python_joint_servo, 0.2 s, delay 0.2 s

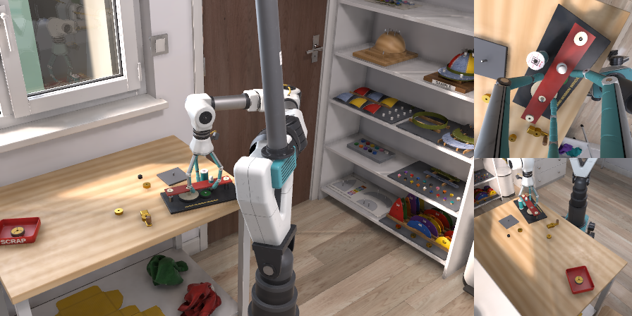R joints 73 75 -65 126 -97 95 92, 401 -286 837, 4 -2 -100, -74 67 -5, 68, tips 0 -29 201, 39 25 200, -39 25 200. Torso joints 257. Base. Camera -378 1152 1854, 35 -80 -49, -91 -41 1
arm.servo_j([1.274, 1.305, -1.131, 2.194, -1.692, 1.650, 1.598])
arm.gripper.move(0.068)
arm.move_thumb(0.000, -0.029, 0.201)
arm.move_index(0.039, 0.025, 0.200)
arm.move_middle(-0.039, 0.025, 0.200)
torso.move(0.257)
base.move(0.000, 0.000, 0.000)

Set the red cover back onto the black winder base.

arm.servo_j([1.265, 1.306, -1.135, 2.198, -1.700, 1.641, 1.601])
arm.gripper.move(0.053)
arm.move_thumb(0.000, -0.023, 0.200)
arm.move_index(0.038, 0.021, 0.199)
arm.move_middle(-0.038, 0.021, 0.200)
